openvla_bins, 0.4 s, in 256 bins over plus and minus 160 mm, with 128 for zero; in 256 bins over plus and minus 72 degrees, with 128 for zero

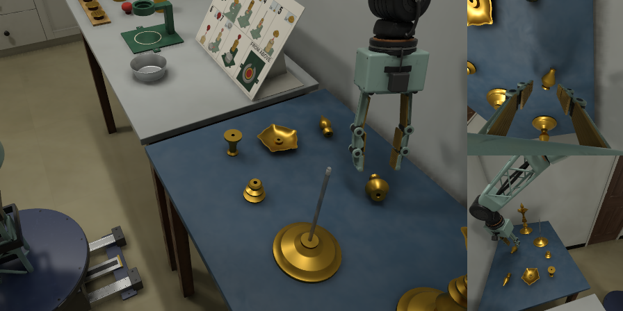R 323 7 892, 3 91 41, 100 -4 1, 69. Camera 730, 2 -71 -70

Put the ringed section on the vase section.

134 136 138 125 146 139 100
